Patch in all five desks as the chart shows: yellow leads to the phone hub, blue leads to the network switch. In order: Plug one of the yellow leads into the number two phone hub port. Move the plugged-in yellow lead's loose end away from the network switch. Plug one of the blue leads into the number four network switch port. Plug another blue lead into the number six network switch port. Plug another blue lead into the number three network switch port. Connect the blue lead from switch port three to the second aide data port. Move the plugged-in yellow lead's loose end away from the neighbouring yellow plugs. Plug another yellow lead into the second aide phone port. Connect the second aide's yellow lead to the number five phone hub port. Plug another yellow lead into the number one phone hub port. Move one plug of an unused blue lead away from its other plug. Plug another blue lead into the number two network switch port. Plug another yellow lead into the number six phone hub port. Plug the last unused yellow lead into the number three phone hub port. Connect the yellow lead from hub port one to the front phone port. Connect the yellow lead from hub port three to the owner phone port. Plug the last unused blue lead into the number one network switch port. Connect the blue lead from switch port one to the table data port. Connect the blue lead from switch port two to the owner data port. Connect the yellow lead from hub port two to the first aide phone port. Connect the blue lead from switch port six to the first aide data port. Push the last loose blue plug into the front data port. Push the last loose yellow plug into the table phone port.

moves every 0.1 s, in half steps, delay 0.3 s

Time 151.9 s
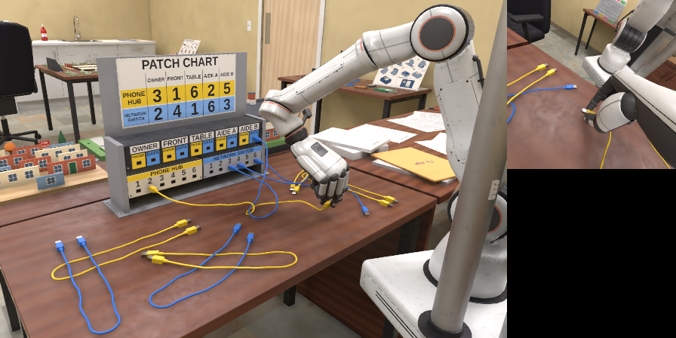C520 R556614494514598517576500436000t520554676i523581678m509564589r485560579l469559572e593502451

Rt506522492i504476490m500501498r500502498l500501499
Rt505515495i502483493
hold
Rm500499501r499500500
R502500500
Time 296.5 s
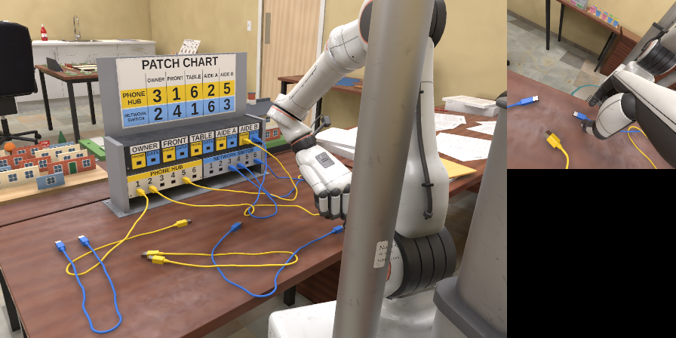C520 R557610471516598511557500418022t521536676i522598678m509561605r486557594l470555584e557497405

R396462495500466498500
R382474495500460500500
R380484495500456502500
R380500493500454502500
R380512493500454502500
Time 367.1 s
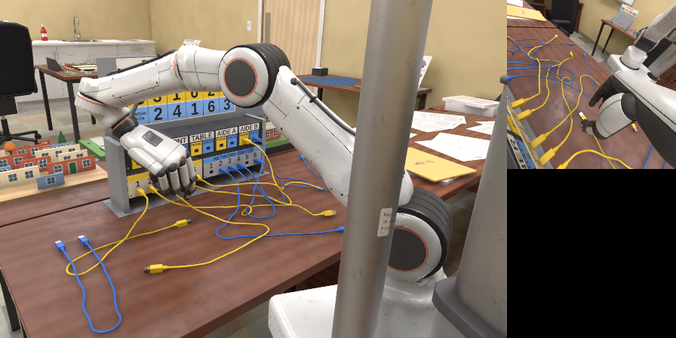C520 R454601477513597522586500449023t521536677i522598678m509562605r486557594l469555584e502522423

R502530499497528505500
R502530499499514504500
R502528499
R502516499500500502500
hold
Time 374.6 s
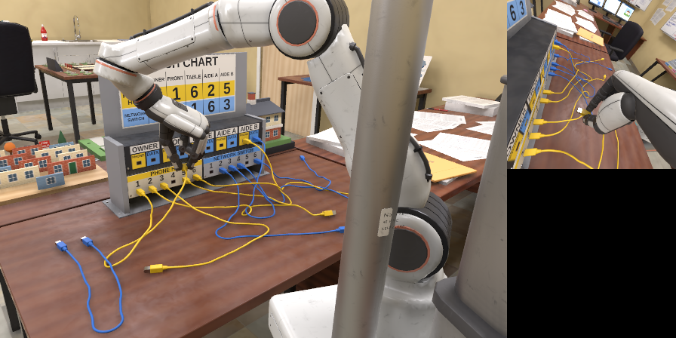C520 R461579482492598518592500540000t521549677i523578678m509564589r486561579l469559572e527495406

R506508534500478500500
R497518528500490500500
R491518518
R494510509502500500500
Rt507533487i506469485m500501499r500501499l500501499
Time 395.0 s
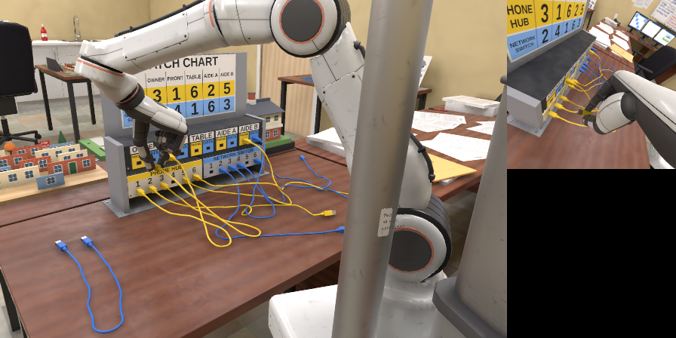C520 R444580477488598516577500563001t521548677i525577679m509564587r485562578l469560571e523497403

hold
R491506512502504500500t504518495i501480492m500500501r500500501
R479514528503510503500t504516496i501482493
R470522540503516505500t504515496i502484494
R469520544505520505500t503518495i503482493
R470516538503516505500t503520494i503481492
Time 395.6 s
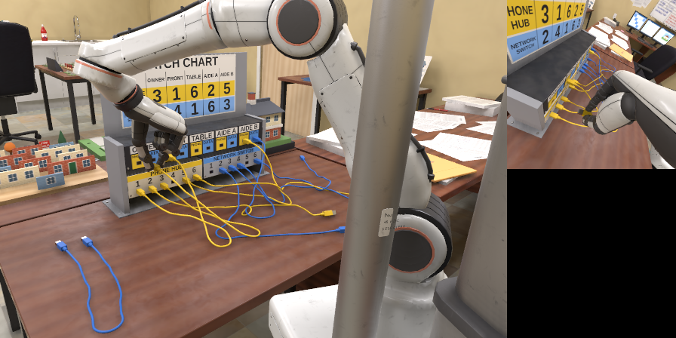C520 R442582480488598517580500560002t522547677i523577678m509564588r485561579l468560572e519500405

R476508529503508503500t503521494i503479492
R484500523t503523493i504477491
R490498514501500502500t503525492i504476490
R497498505t503523493i504477491r500500499
Rt502515496i502485494
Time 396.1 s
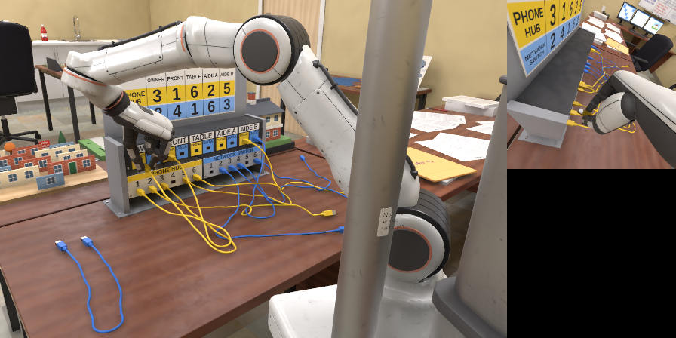C520 R434585490487597521586500551002t522547677i523577679m509564589r485561580l469559572e509509412

R502496499t502512497i502488496
hold
hold
hold
hold
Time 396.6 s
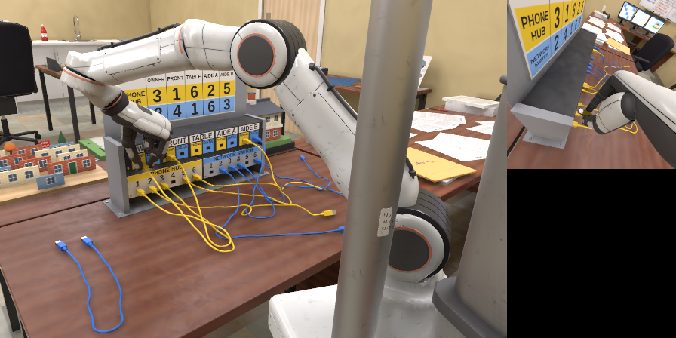C520 R434586491487597521586501551003t522547677i523577679m509564589r486561579l469559572e508510412

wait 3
R499498504500488500500
R496498507500476500500
R498496508500482500500t501513497i502485495
R499498506t501515496i503483494
R497498503t501514496i503485494
R497498503t501513496i502487495
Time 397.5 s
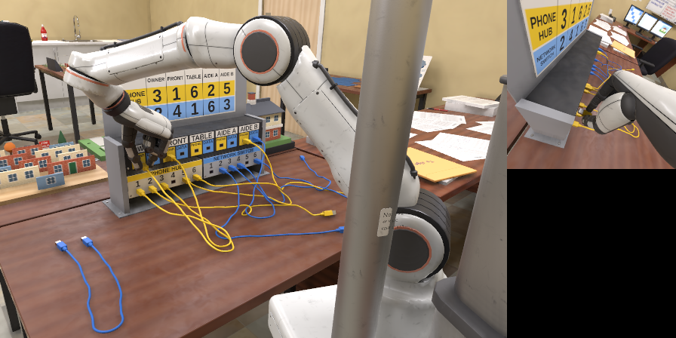C520 R433586492485597519580500560003t522547677i523577679m509564589r486561579l469559572e511508412

R500496502
R501498502t501512497
hold
hold
hold
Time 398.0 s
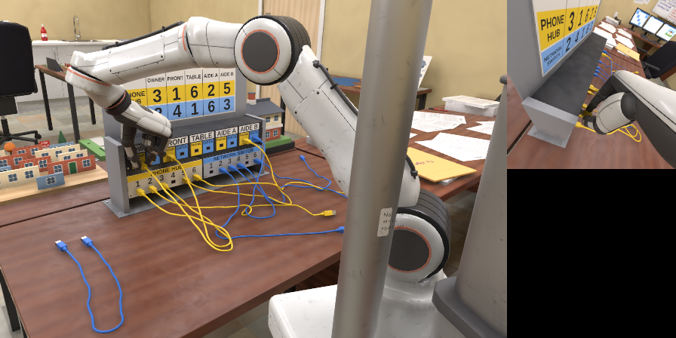C520 R432586493485597520580501560003t521546677i523577678m509564589r486561579l469559572e510509412

R498498501500504500500t503515496i503485495m500500501
R497498503500508500500t503516496
R495498505500506500500t503519495i503481493
R496496507501506502500t504521494i504477491
R499500504510504509500t504523493i504474489
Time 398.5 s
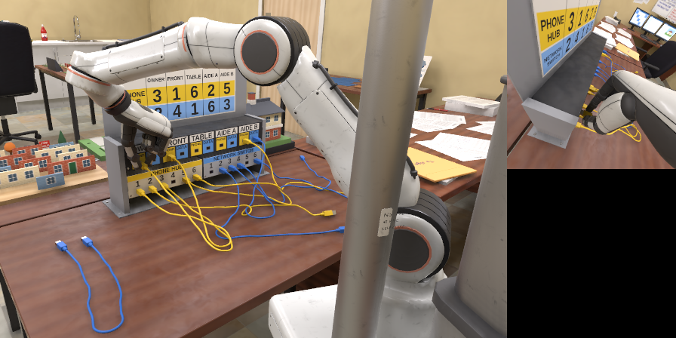C520 R431586494485597520581501559002t520547677i523577679m509564589r486561579l469559572e508510413

R503500497517500515500t505526491i505471487
Rt507528490i505468485
R500500498505500503500t507530490i506467485m500500499
Rt507530489i506468485
hold
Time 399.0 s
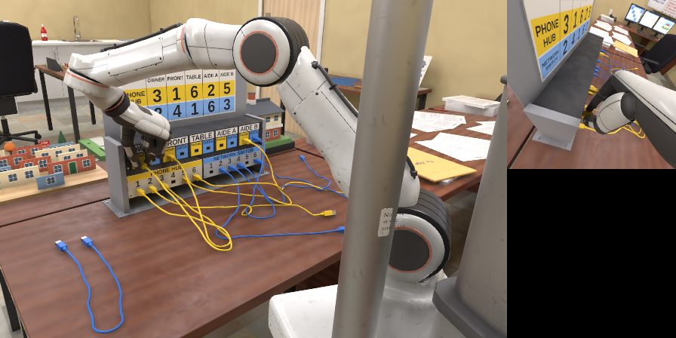C520 R431585494479594527583502556001t519548677i523577679m509564590r486561579l469559572e511507411

R500498500
R500498502500502502500
hold
hold
hold
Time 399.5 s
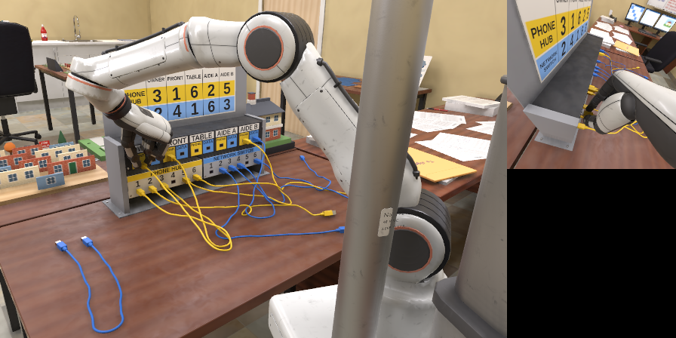C520 R431586494479594528583502556000t519549677i523577679m509564589r486561579l469559572e511507411

Rt509529490
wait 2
R500498500497502505500
R501498502494504509500
R499498504494504507500
R497498503
hold
R500498502
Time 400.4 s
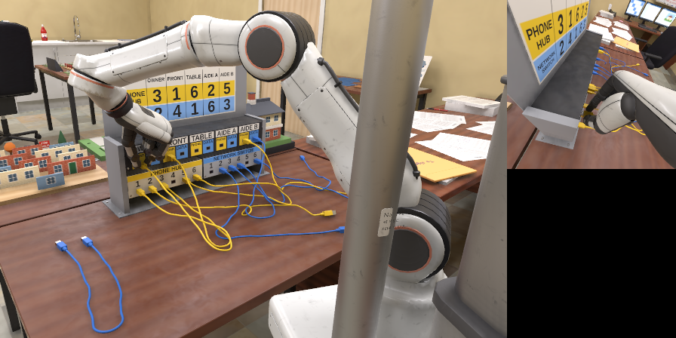C520 R431586494477594525584506554001t519548677i524577679m509564589r486561579l469559572e511507412

hold
hold
R498498500508498494500
R496498499514496487500
R494498500511496490500t510530490i506469486
hold
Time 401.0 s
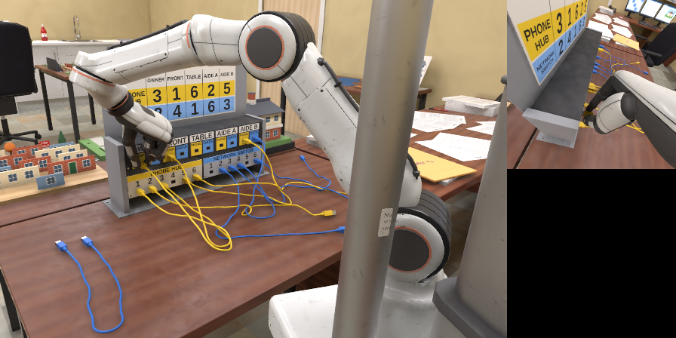C520 R431585494478594527584504554001t519548677i523577679m509564589r486561579l469559572e511508412

hold
R499500504
hold
hold
R500498500t507522493i504476490
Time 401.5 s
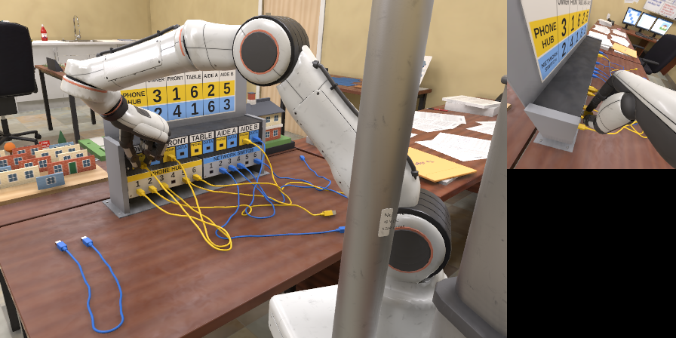C520 R430585494482594530583498555001t519549677i523577679m509564589r486561579l469559572e509509411

R502498499t502508498i501492497
R502498499t500499500i500501500
Rt500499500i500501500
R508500494500496500500t500498500i500501500
R511504488500492500500t500498500i500501500
R514502485500492502500t500495499i499506499m500499502r500499502l500499502
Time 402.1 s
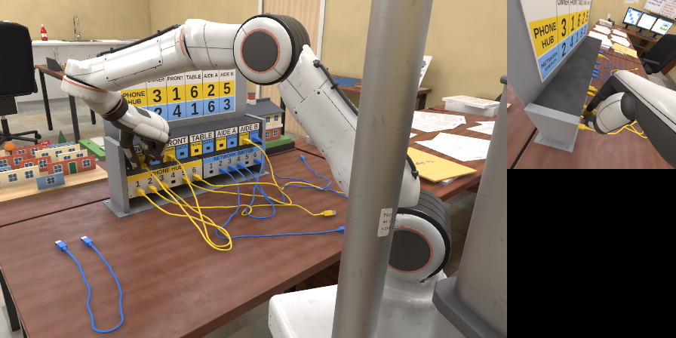C520 R430585494482594530583498555003t519547677i523580679m509564589r486561579l469559572e509508411

R515504483498492501500t501494500i498511499m500500503l501496504
R514502485498492501500t502497500i499510499m500498510r500497509l500499506
R512502486498492501500t502501500i500505500m500499506r500498505l502497505
R509500490t501503500i500499500m499499510r500498509l501499507
Ri500498500m499500507r500499507l501499506
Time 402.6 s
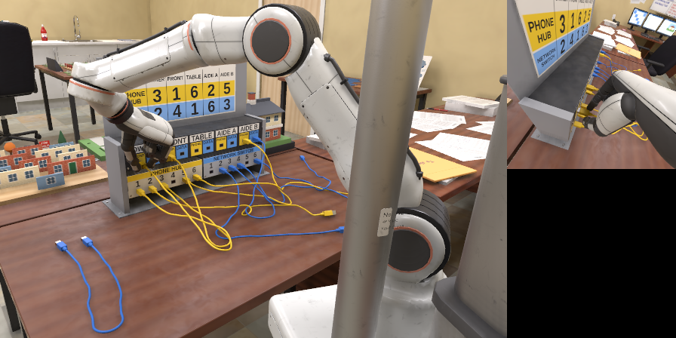C520 R433587491479594528579499562014t520541677i522589678m509563593r486559583l469557575e515503408

Rm499500507l501500505
Rr500500503
Rt500503500i500497500m500500502l501500502
Rt500505500i500495500l500500501
Rt500505500i500495500m500500501
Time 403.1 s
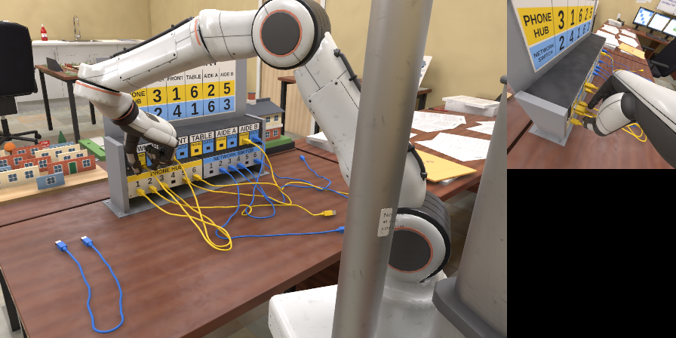C520 R434587489478594527577500563010t521544677i522589678m509562604r486557593l470555584e516502407

Rt500505500i500495500
Rt500505500i500495500
Rt500505500i501495500
Rt500505500i501494500
Rt500505500i501494500
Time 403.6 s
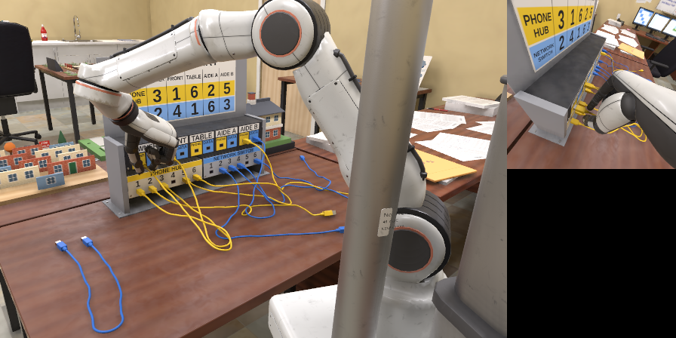C520 R434587489478594527577500563001t521550677i522583678m509562605r486557594l470555585e516502407

Rt500501499i500498499
Rt502517494i503483494m500500498r500500498l501500498
Rt504533487i506468486m500500495r500500496l501501496
Rt505544480i508458478r500500496
Rm500500495r500500496l501501496
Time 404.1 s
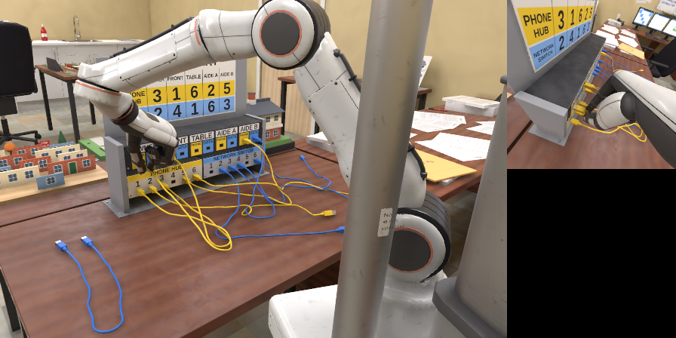C520 R434587489478594527578500563000t521554677i523578678m509562605r486557593l470555584e516502407

R500498502m500500496r500500496l501501497
R499496504m500500496r500501496l501501497
R497496505m500500496r500501496l500501497
R494494507m500500496r500501496l500501497
R492494508m500500496r500501496l500501497
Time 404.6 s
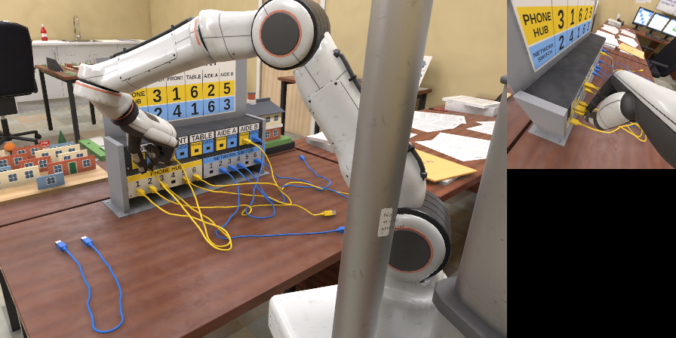C520 R434588489478594527578500563000t521557676i523577678m509562598r486557587l470557579e516502407

R489494510m500500496r500501496l500501497
R489494512m500501496l500501497
R489496512r499501498
R489496510
R486494513m500501498r499502499
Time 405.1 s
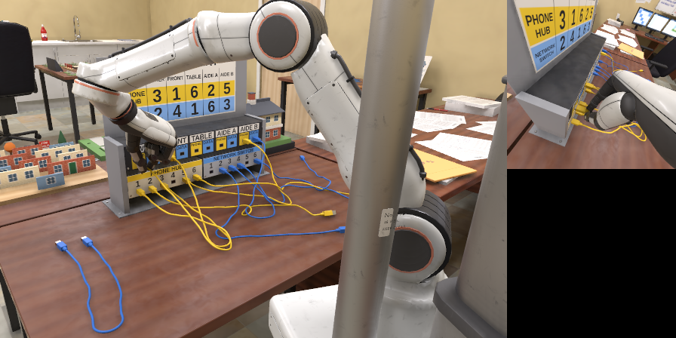C520 R433587490479594526578500563000t520557676i523577678m509562591r486559581l469559573e515503408

R484494515
R484494515
R486494515
hold
hold
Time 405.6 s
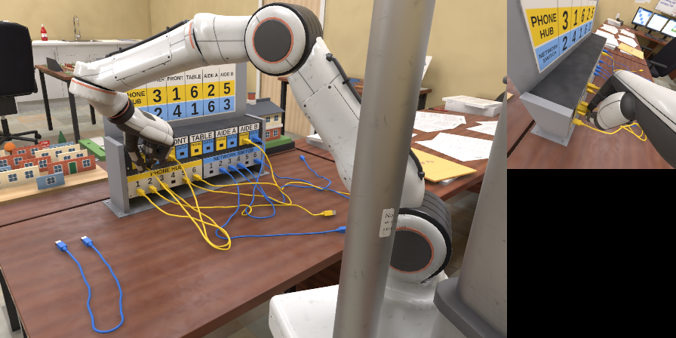C520 R432587491479594526578500562000t518559675i523579679m509564589r485560580l469559572e513505409

R498494510t508533485i508461481m500500501l500500501
R505496503t506511494i504482492m500497505r500500504l502497503
R506496501t504486500i500508498m500498513r500497512l501499506
R504490501t503477501i499518499m500499509r500498508l501498507
R495476503t502476502i497521500m500500505l500499505
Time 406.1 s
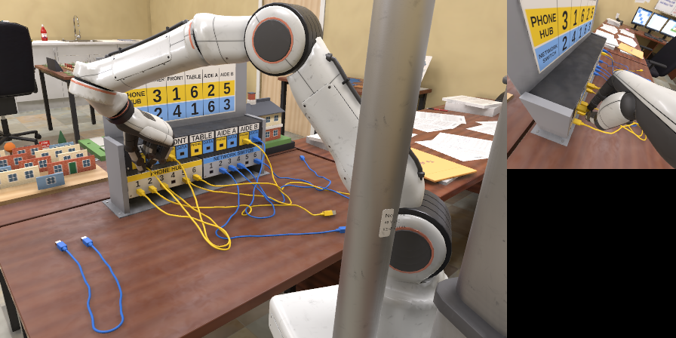C520 R432587491479594526578500563000t519558675i523579678m509562592r486560582l470558574e514504408

R494464499t500485501i498515501m500500503r500500503l500499502
R513458481500496498500t500496500i499504500m500500503l500500502
R527458457499492498500t500501500i500499500m500500503r500500503l501500502
R511482433497490497500i500498500m500500503r500499502l501500502
R479518417495486495500m500500503r500499502l501500502
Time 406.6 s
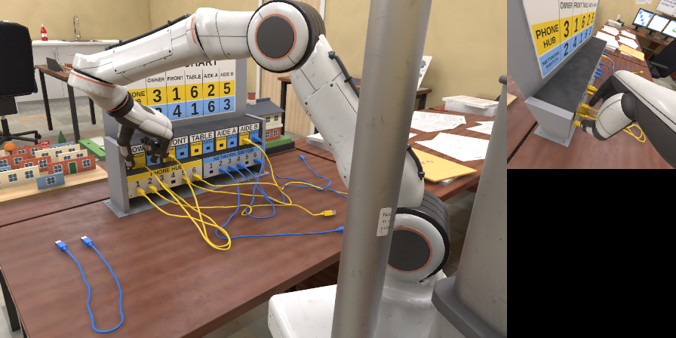C520 R433580488478594526576500565025t522535676i521599678m509562602r486558592l469556581e516502407

R452548418494484492500l500500502
R438556427492482492500
R434560432491480494500l501499501
R432560432493480494500l501499501
R434562434495482495500
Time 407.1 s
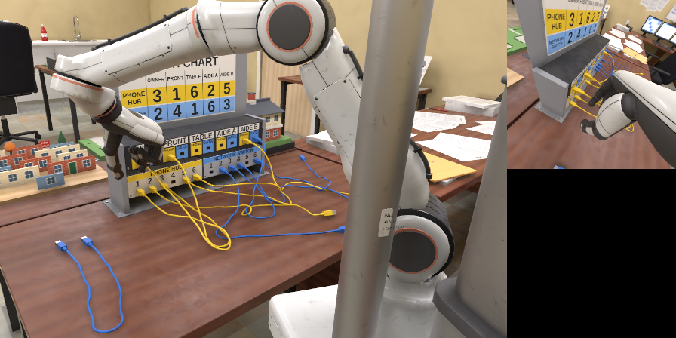C520 R425587469480596519567499574023t522536676i522598678m509561605r486557594l469556584e515501401

R437566437495486497500
R457566456494490499500
R477562476496492499500
R494546492
R500532498
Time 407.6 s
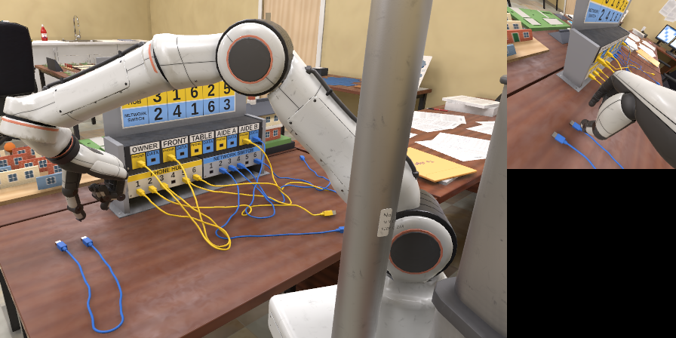C520 R408606452484598512556499583023t522536676i522598678m509561605r486557594l470555585e501512397

R502514500
hold
hold
hold
hold
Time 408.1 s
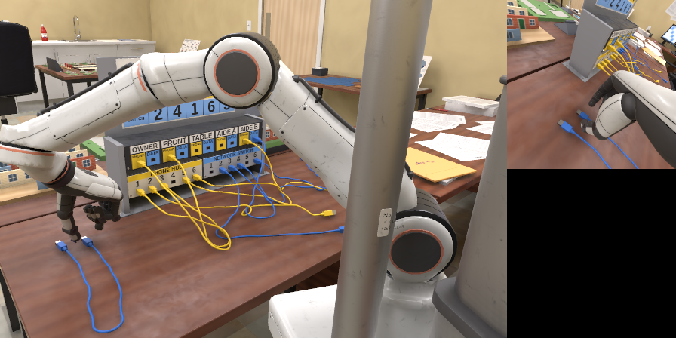C520 R407613451484598511555500584023t522536676i522598678m509561605r486557594l470555585e499515397

R502500500500506500500t500504500i500496500
R502504499500518500500
R502510499500524500500t500504500i500496500
R502510499502526500500t499500500i500499500r500500499
R502510499500522500500r500501500
R502510499500512500500t499500500i500499500r500500499
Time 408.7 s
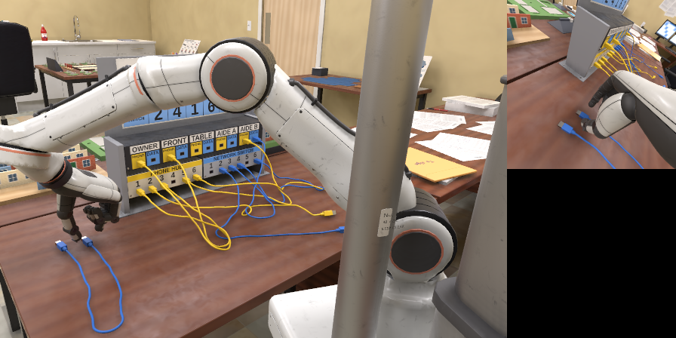C520 R408614451485598513565500576017t522540676i522594678m509562605r486557594l470555585e496518398

R502508500t500501500m500500499r500500499l500500499
R502508500m500500498r500500498
R502506500m500500501r500500501l501500500
R502508500m499500500r500501500l501500500
R502508499m499500502r500500501l500500501
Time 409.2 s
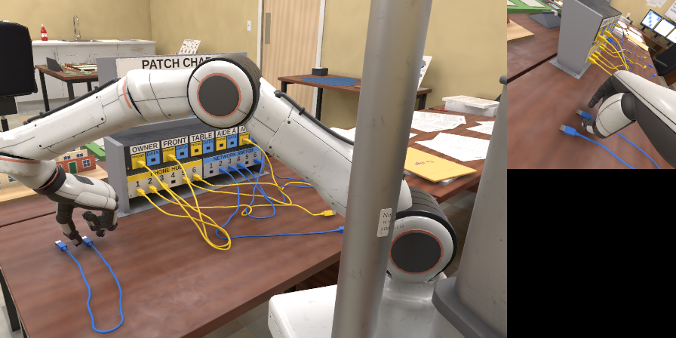C520 R408617451486598515571499570017t521540676i522593678m509562604r486557593l470555584e493523398

R502508499m500500499r500500499l500500499
R502506499r500500499
R502498500m500500498r500500498
hold
Rl500501499
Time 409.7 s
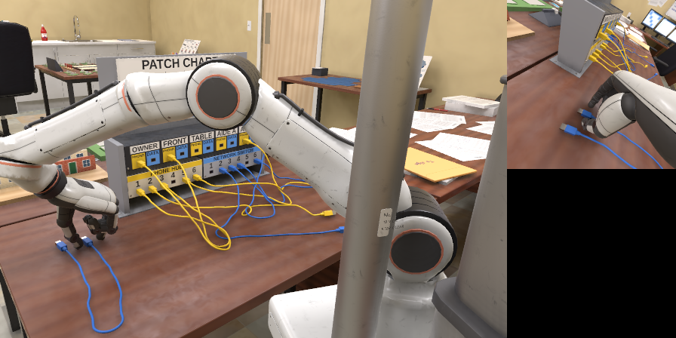C520 R407619451486598515571500570016t521540676i522593678m509561604r486557593l470555584e492523398

hold
Ri499500500
R502498499t500501500
R502500499t500504499i500496499
R502502499t501509498i501492498m500500497r500501497l501500498
R502504500t501513497i502487497m500500495r500500496l501501496
Rr500500496
Rt500507498m500500496r500500496l501501497
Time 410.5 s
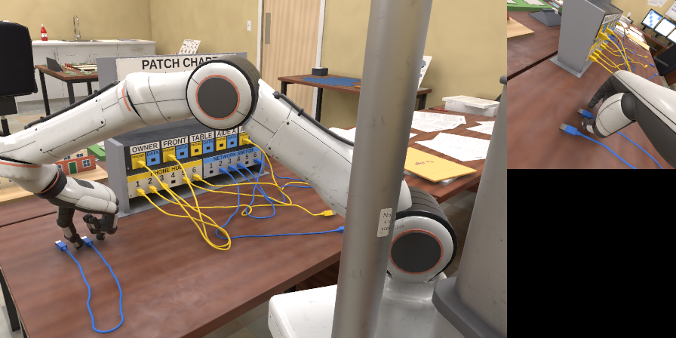C520 R408619451486598515571500570013t521542676i522591678m509561603r486557591l469556582e492523398

Rt500506499i500495499m500500496r500501496l500501497
R502502499500502500500m500500496r500501496l500501497
R502502499500506500500t500506499i500494499m500500496r499501496l500501497
R502504499500506500500t501507498i501493498m500500496r499501496l500501497
R502508500m500501496l500501497
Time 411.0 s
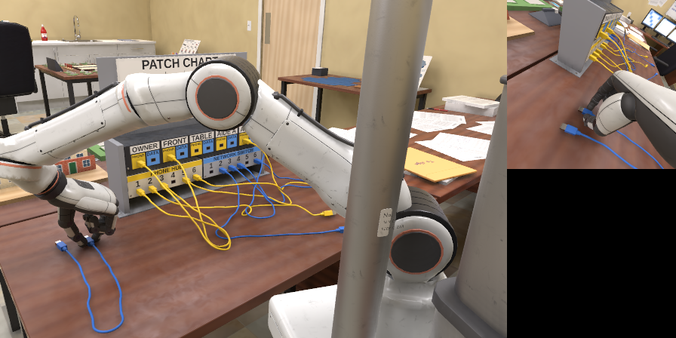C520 R407619451486598515572500570000t522551674i523582676m509562595r486558584l470558576e492524399

R504510501t501508499i501492498r500502498
Rm500502498
Rr500502499
hold
hold
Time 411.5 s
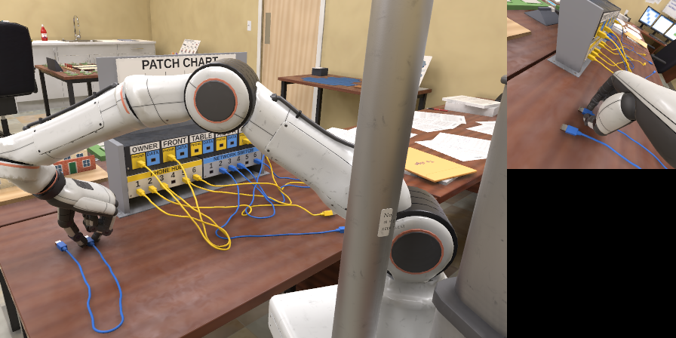C520 R407619451486598515573500568000t522551675i523582676m509563590r486559580l469559573e492524399

R504500499t501512496i502487496
R504488499t503524491i504476490m500500501r500500501l501500501
R502476500t504533486i506468485
R500466500t503526490i505474489m500501500r499501499l500500499
R502476500t502520493i503480493m500501498r499501497l500501498
Rt502513496i502487496
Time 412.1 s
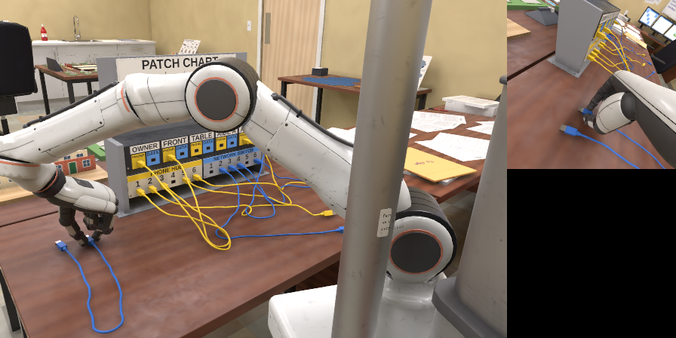C520 R408616451487598515573500568000t522552675i523581676m509564590r486561581l469559573e492523399

Ri501487496r500501499
hold
hold
R500508498
R502520499
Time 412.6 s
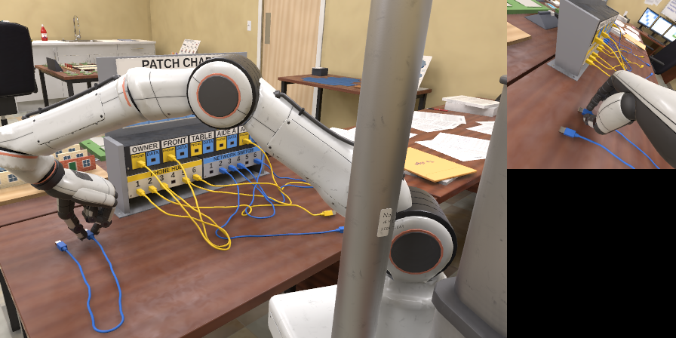C520 R408614451487598515573500568000t521551675i523581677m509565588r486562578l469560571e493523399

R502524499m500500501l500499501
R502518500
R502508500
hold
Rt504518494i503483493l501500500
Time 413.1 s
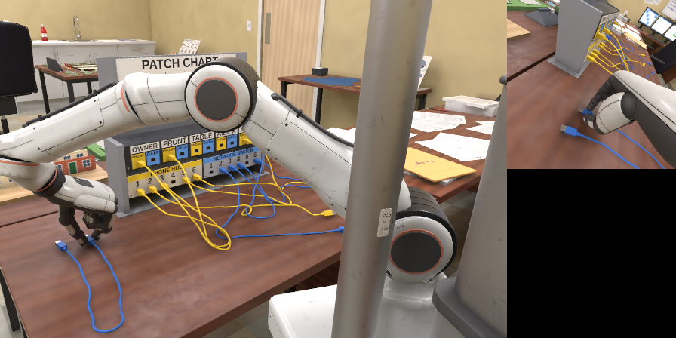C520 R408619451487598515573500568000t521551675i523581677m509564588r486562579l468560572e492524399

Rt504522492i504479491
Rt503518494i503483493
R502498499t500506498i500495498
Rt500499500i499501500l499500500
R502498500i499502500
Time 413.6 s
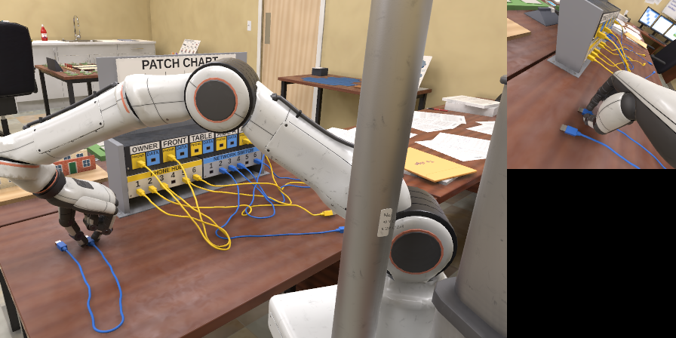C520 R408619451487598515573500568000t522552675i524581677m509565589r486562579l468559572e492524399

R502496500t500498500i500502500
R502486499t500498500i500502500l501500500
R502474499t500493500i499506500m500499502r500499502l501500502
R502468500t500488501i499511501m500498509r500497505l501499503
R502472500t500489501i499510501m500499506r500496509l502497508
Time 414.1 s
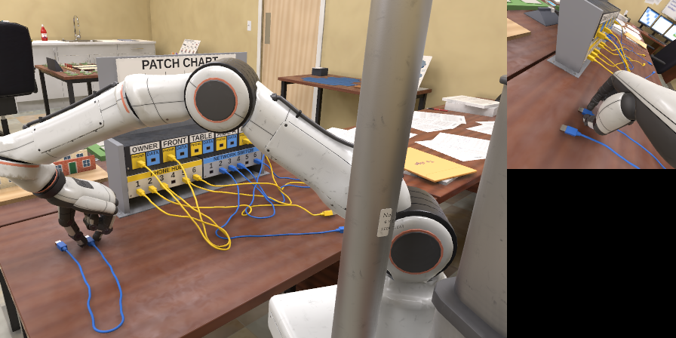C520 R408617451487598515573500568005t521549675i523585677m509565589r486562579l467559572e492524399

R500484500i499507501m499499510r500498505l502497509
R500494500m499501506r500496506
Rr500498505l500500504
Rt500499500m500500503l501500503
Rt500503500i500496500m500499505r500501505l501499503
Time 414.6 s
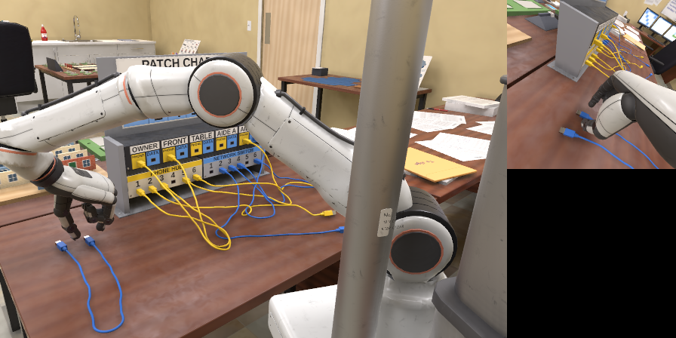C520 R407613451487598515573500568022t521537676i522597678m509563600r486556588l469556582e493522398

R504502499t500502500i500498500m500499504r500501502l501499501
R506506500500502500500t500501500i500498500r500501502l500500501
R508508500500504500500t500501500i500498499
R508508500t500499500
R506508500t500501500l501500499
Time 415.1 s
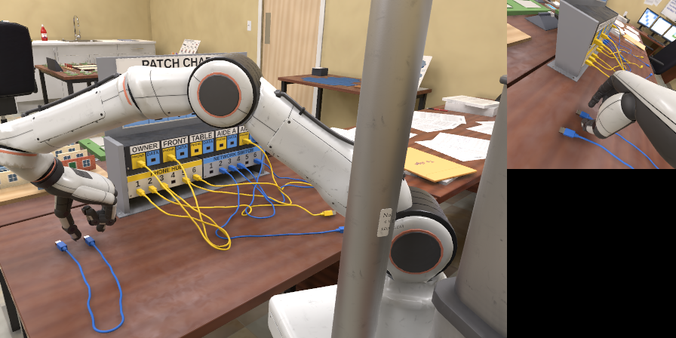C520 R408614451487598515574500567019t521538676i522595678m509562605r486557593l469556585e493522399

R502506499t501500500m500500499r500500499
R502508499t500501500r500500498l501500498
R502508500t500499500m500500498
R502508500t499500500
R502508499l500500499
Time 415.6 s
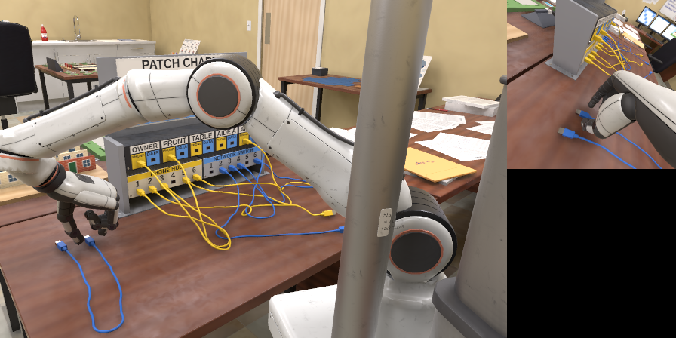C520 R409616451487598515575500567018t522539676i522593677m509562604r486557593l470556584e492523399

R502508499r500501499
R502508500
R502508500
R502498499t501500500
hold
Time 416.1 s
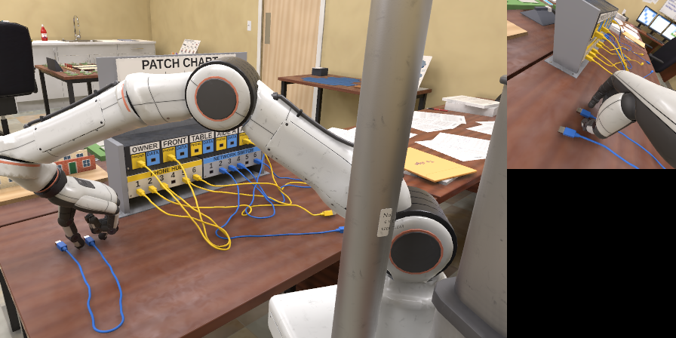C520 R409619452487598515575500567017t521539676i522593677m509562603r486557591l470556582e492524399

R502498500
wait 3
R502502499
R502504499t500503500i500496500m500500499
Rt501508498i501492498m500500496r500501497l500501497
Rt501512497i501488497m500500495r500500496l501501496
R504504501t501512497i501489497m500500495r500500496
Rm500500496r500501496l501501497
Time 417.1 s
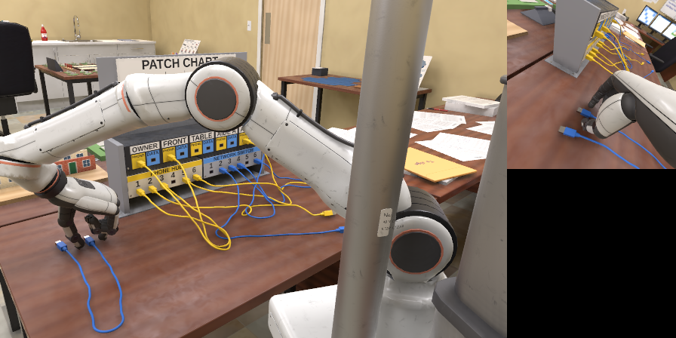C520 R409619451487598515575500567015t522540676i522591677m509562602r486558591l470556582e492524399

R502502500500504500500m500500496r500501496l500501497
R502504500500506500500t500505499m500500496r499501496l500501497
R502506500500504500500t500505499i500496499m500500496r499501496l500501497
R504508501t500505499m500500496r499501496l500501497
Ri501495499m500501497l500501497
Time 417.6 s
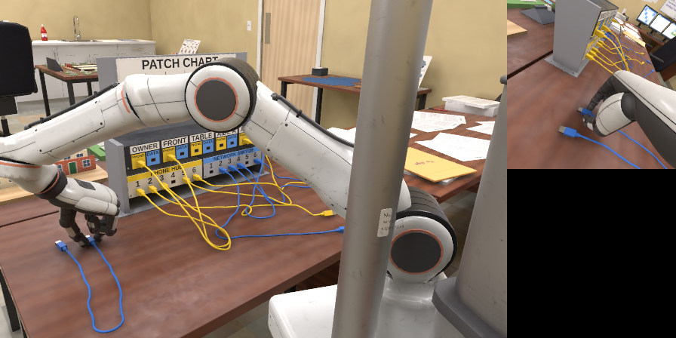C520 R409619451487598515576500565001t522549674i523582675m509562595r486559584l470558576e491525399

Rt501505499r500502498
Rt501506499m500502498
Rr500502499
Rt501510498i501491498m500501500r500501500
R502498500t502522493i503480492m500499502r500500501l501499501
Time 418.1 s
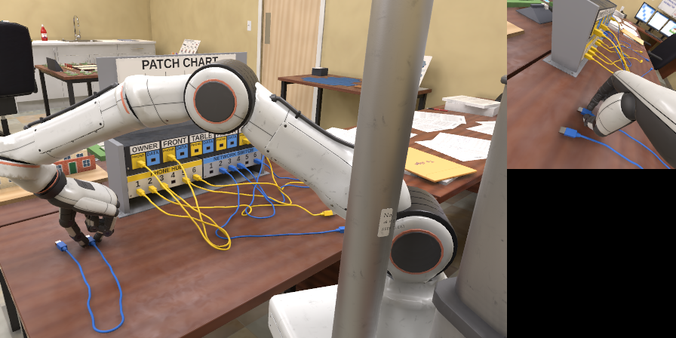C520 R409619451487598515576501564002t522550674i523581676m509564589r486561580l469559572e491525399

R502488500t503530488i505472487m500499501l501500501
R502474500i505471487
R502464500t503525491i505475490m500501498r499501498l500501499
R502476499t502518494i502482493m500501497r499501497l500501498
R502492499t502511497i498489497m500501497
Rm500501499
